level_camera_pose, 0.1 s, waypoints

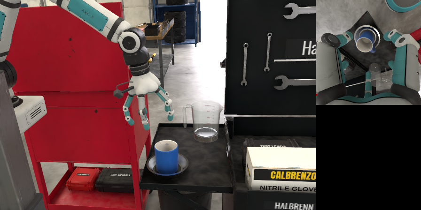R -44 394 876, 16 99 -3, 21 -1 98, 122, tips 0 -69 147, 65 -21 147, 40 56 147, -40 56 147, -65 -21 146. Camera 1581, -2 38 93, 100 6 0
R489599469516599497521499598122t500500500i500500500m500500500r500500500l500500500

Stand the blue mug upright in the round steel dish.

R488598469516599497521499598122
